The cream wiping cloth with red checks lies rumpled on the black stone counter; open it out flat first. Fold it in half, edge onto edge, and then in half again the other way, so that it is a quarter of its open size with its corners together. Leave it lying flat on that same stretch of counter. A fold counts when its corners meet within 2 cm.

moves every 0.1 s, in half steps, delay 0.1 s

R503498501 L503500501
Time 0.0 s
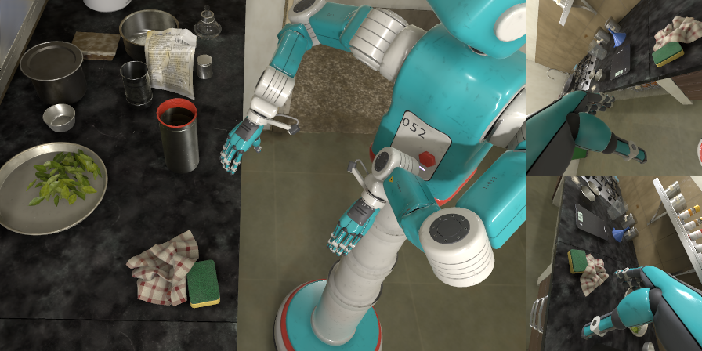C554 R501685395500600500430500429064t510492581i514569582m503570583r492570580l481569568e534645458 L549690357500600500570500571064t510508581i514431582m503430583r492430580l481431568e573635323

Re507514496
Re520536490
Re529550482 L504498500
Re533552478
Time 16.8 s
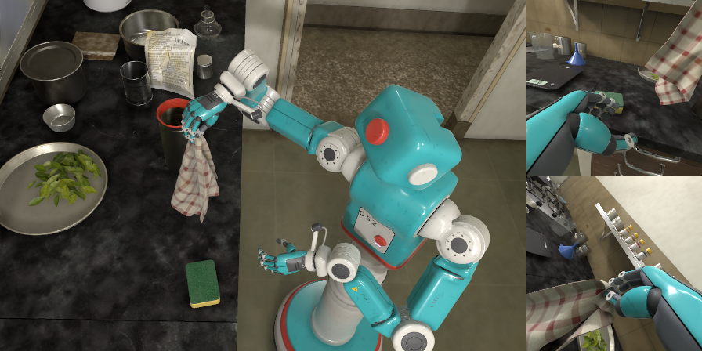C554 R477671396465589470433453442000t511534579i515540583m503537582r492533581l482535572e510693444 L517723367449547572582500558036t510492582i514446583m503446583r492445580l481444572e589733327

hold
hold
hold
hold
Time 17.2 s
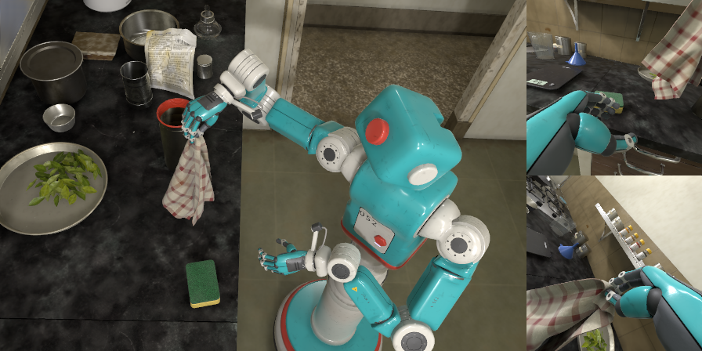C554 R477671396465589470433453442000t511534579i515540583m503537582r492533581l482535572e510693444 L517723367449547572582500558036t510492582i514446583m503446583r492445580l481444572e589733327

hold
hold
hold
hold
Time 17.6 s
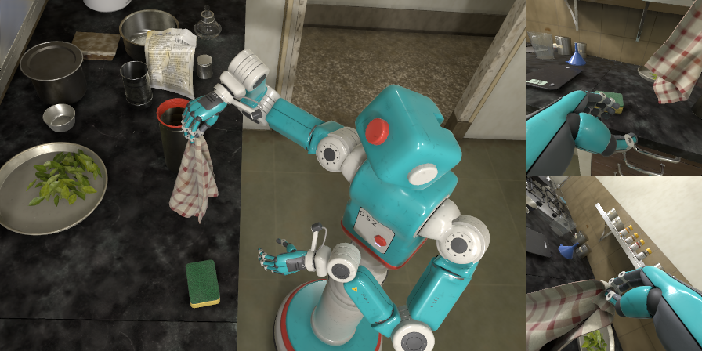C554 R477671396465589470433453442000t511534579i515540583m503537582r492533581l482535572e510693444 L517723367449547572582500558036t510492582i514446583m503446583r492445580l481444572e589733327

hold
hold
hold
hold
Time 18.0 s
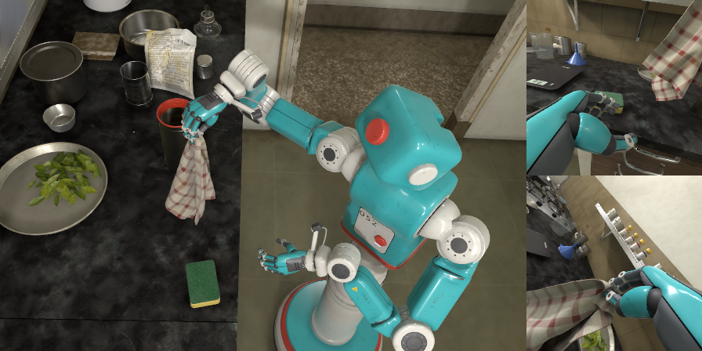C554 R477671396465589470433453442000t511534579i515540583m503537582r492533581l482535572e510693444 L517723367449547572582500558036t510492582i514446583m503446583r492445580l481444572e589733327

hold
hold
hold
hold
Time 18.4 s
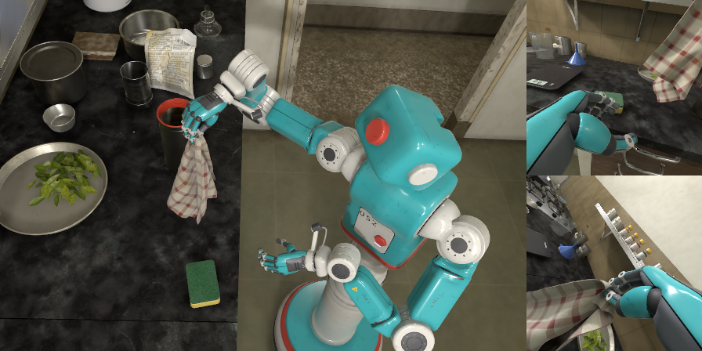C554 R477671396465589470433453442000t511534579i515540583m503537582r492533581l482535572e510693444 L517723367449547572582500558036t510492582i514446583m503446583r492445580l481444572e589733327

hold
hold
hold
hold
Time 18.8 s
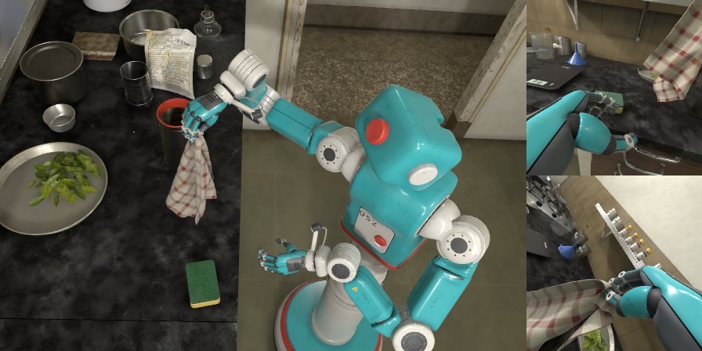C554 R477671396465589470433453442000t511534579i515540583m503537582r492533581l482535572e510693444 L517723367449547572582500558036t510492582i514446583m503446583r492445580l481444572e589733327

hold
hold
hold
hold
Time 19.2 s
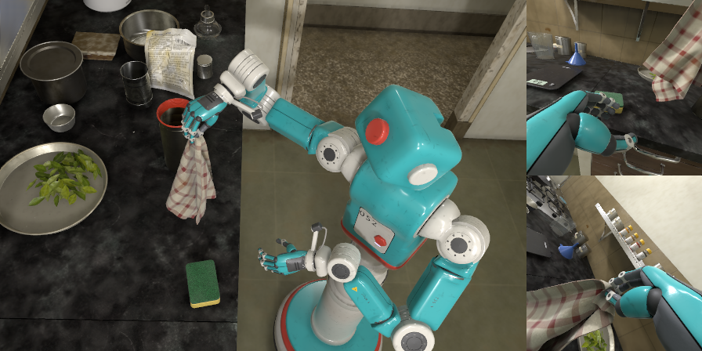C554 R477671396465589470433453442000t511534579i515540583m503537582r492533581l482535572e510693444 L517723367449547572582500558036t510492582i514446583m503446583r492445580l481444572e589733327

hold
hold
R508498502500492500500 L485490502504508502500
R511498503500484500500 L465478505509516504500
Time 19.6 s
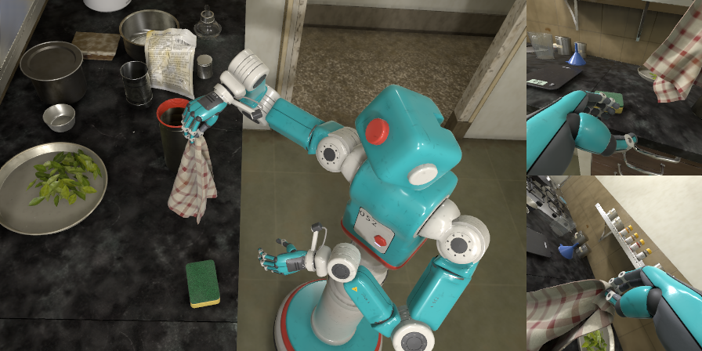C554 R477671396465589469434453441000t511534579i515540583m503537582r492533581l482535572e510693444 L516722367450546573583500556036t510492582i514446583m503446583r492445580l481444572e588732326

R512500504500474500500 L446466507513522506500
R515500505500468500500 L433460510517528509500
R518498506500464500500 L427456511517532509500
R518496506500466500500 L432456511517530509500
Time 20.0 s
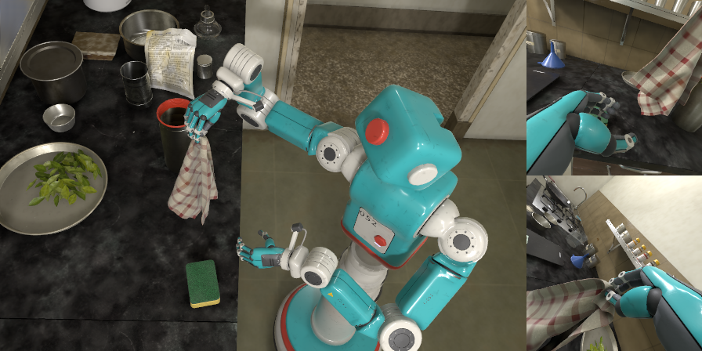C554 R480671397473589462449454428000t511534579i515540583m503537582r492533581l482535572e510695443 L502714370465536587592499538036t510492582i514446583m503446583r492445580l481444572e576723325

R515498505500472500500 L444464508514522508500
R511500503500480500500 L462474507510516505500
R508498502498490501500 L483484503
R505498501 L498494501
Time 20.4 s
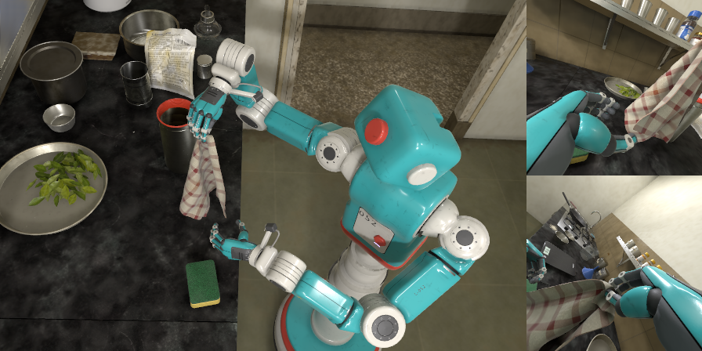C554 R481671398479588458460453421000t511534579i515540583m503537582r492533581l482535572e509696442 L493709371475528593596500526036t510492582i514446583m503446583r492445580l481444572e568716327

hold
hold
hold
hold
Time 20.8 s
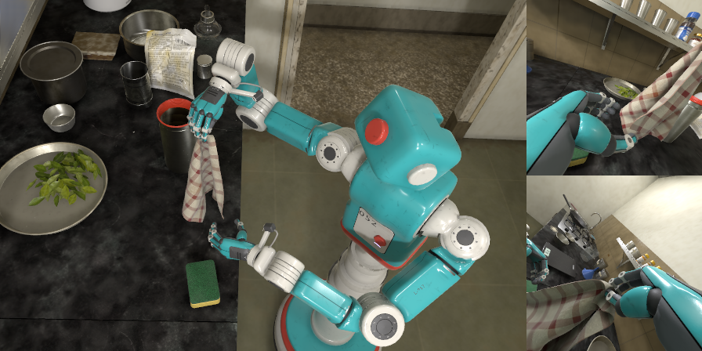C554 R482671398479588458460453421000t511534579i515540583m503537582r492533581l482535572e509696442 L493709371475528593596500526036t510492582i514446583m503446583r492445580l481444572e568716327

hold
hold
hold
hold
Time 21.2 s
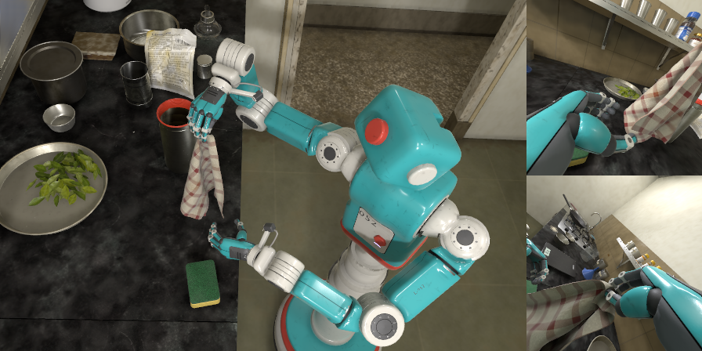C554 R482671398479588458460453421000t511534579i515540583m503537582r492533581l482535572e509696442 L493709371475528593596500526036t510492582i514446583m503446583r492445580l481444572e568716327

hold
hold
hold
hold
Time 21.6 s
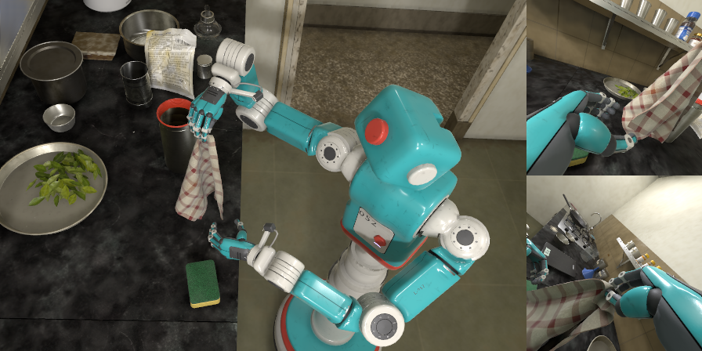C554 R482671398479588458460453421000t511534579i515540583m503537582r492533581l482535572e509696442 L493709371475528593596500526036t510492582i514446583m503446583r492445580l481444572e568716327

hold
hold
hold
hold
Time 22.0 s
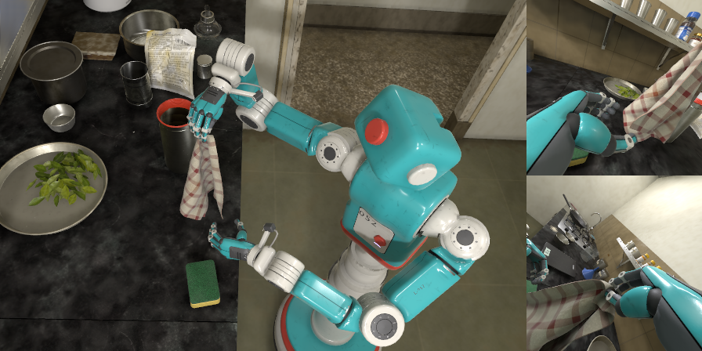C554 R482671398479588458460453421000t511534579i515540583m503537582r492533581l482535572e509696442 L493709371475528593596500526036t510492582i514446583m503446583r492445580l481444572e568716327

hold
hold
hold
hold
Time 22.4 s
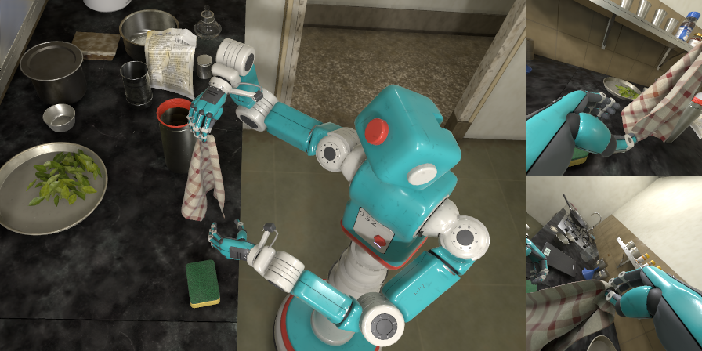C554 R482671398479588458460453421000t511534579i515540583m503537582r492533581l482535572e509696442 L493709371475528593596500526036t510492582i514446583m503446583r492445580l481444572e568716327

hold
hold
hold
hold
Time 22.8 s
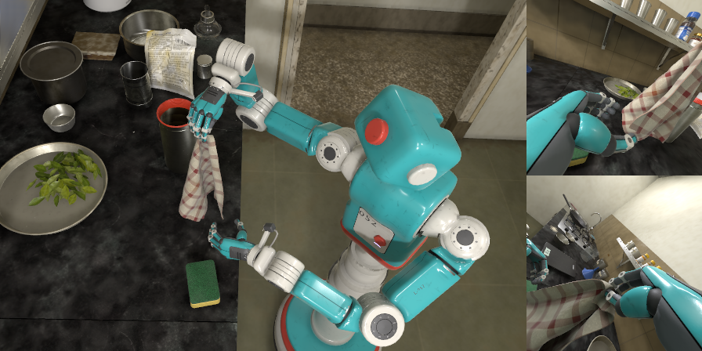C554 R482671398479588458460453421000t511534579i515540583m503537582r492533581l482535572e509696442 L493709371475528593596500526036t510492582i514446583m503446583r492445580l481444572e568716327

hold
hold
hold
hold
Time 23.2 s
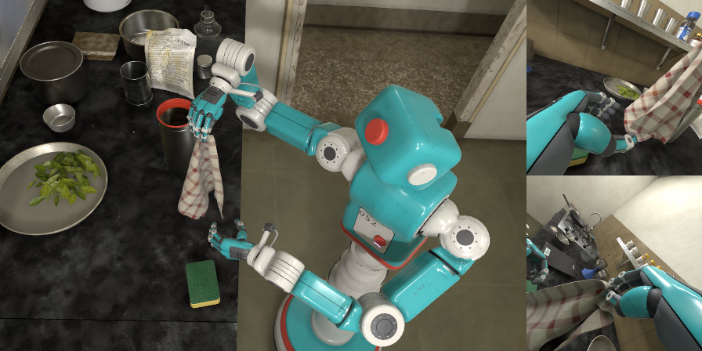C554 R482671398479588458460453421000t511534579i515540583m503537582r492533581l482535572e509696442 L493709371475528593596500526036t510492582i514446583m503446583r492445580l481444572e568716327

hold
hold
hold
L500500516e491488501
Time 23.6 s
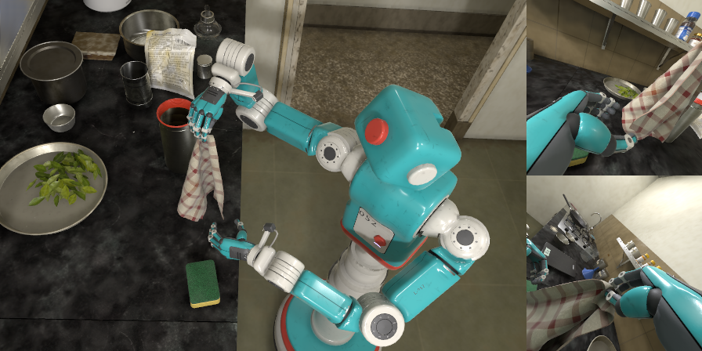C554 R482671398479588458460453421000t511534579i515540583m503537582r492533581l482535572e509696442 L493709371475528593596500526036t510492582i514446583m503446583r492445580l481444572e568716327

L495502531e484482505
L492504537e481482511
L492504540t500499500i500501500m500501500r500503500l500503500e482482516
L494504536t500492500i500504500m500502500e482482516
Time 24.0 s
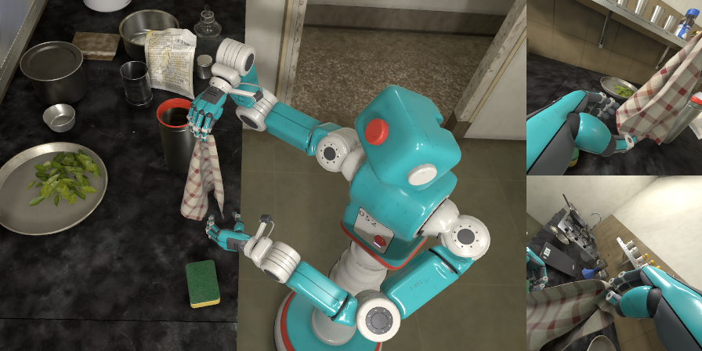C554 R482671398479588458460453421000t511534579i515540583m503537582r492533581l482535572e509696442 L491710378475528593596500526036t510492582i514446583m503446583r492446580l481445572e565712329

L495504531t500497500i500503500m500503500e485486514
L500502519t501491498i500505499m500503499e489492509
L502500508t500502500i500501500m500501500e495494503
Li500499500
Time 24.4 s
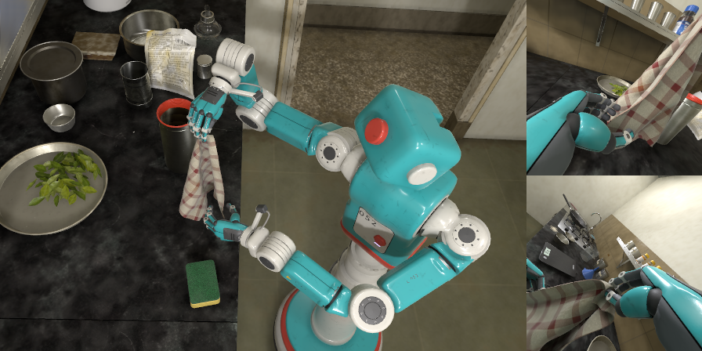C554 R482671398479588458460453421000t511534579i515540583m503537582r492533581l482535572e509696442 L489711383475528593596500526025t510485581i514451582m503449582r492448580l481447572e563710330

Lt499498501i500504501m500504501r500505500l500504500
Lt500496500i500505500m500505500
L505498501t500495500i500506500m500505500r500505500l501504500
Lt500495500i500507500m500506500r500505500l501504500
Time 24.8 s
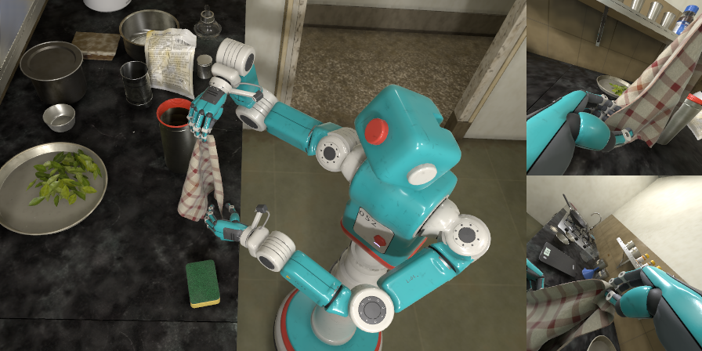C554 R482671398479588458460453421000t511534579i515540583m503537582r492533581l482535572e509696442 L489711383475528593596500526020t510484582i514455583m503453583r492453580l481451572e563710330

Lt500496500m500505500r500505500l500505500
Lt500496500i500506500m500506500r500505500
Lt500495500i500507500m500506500r500505500l500505500
Li500507500m500506500r500505500l500506500
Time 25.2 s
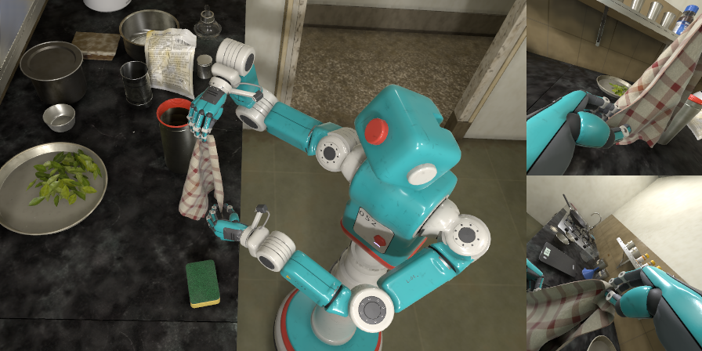C554 R482671398479588458460453421000t511534579i515540583m503537582r492533581l482535572e509696442 L489711383475528593596500526008t510479582i514462584m503460583r492459580l482456572e563710330

Lt500495500i500506499m500506500r500505500l500506500
Lt500495500m500506500r500505500l500506500
Lt500495500i500505498m500506499r500505500l500506500
Lt500493499m500506499r500506500l500506500
